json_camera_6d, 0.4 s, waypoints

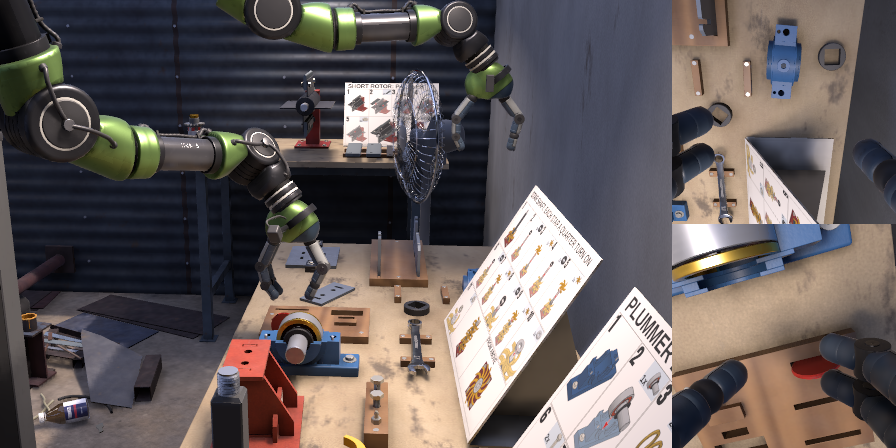R -74 111 1271, -1 98 22, -97 -6 23, 41, tips 0 -30 145, 12 29 147, -12 29 147. L 292 -159 1466, 0 97 26, 99 4 -13, 80, tips 0 49 145, 12 -48 146, -12 -48 146. Base. Camera 1350, 0 -96 -27
{"right": {"position": [-0.074, 0.111, 1.271], "rotation": [-0.237, 0.210, -0.949, -0.972, -0.060, 0.229], "gripper": 0.041, "thumb": [0.000, -0.030, 0.145], "index": [0.012, 0.029, 0.147], "middle": [-0.012, 0.029, 0.147]}, "left": {"position": [0.292, -0.159, 1.466], "rotation": [0.135, -0.259, 0.956, 0.991, 0.035, -0.130], "gripper": 0.080, "thumb": [0.000, 0.049, 0.145], "index": [0.012, -0.048, 0.146], "middle": [-0.012, -0.048, 0.146]}, "base": [0.000, 0.000, 0.000]}

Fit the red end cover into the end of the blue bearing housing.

{"right": {"position": [-0.090, 0.143, 1.323], "rotation": [-0.246, 0.252, -0.936, -0.969, -0.062, 0.238], "gripper": 0.059, "thumb": [0.000, -0.039, 0.145], "index": [0.012, 0.038, 0.147], "middle": [-0.012, 0.038, 0.147]}, "left": {"position": [0.292, -0.159, 1.466], "rotation": [0.138, -0.260, 0.956, 0.990, 0.034, -0.133], "gripper": 0.080, "thumb": [0.000, 0.050, 0.145], "index": [0.012, -0.048, 0.146], "middle": [-0.012, -0.048, 0.146]}, "base": [0.000, 0.000, 0.000]}
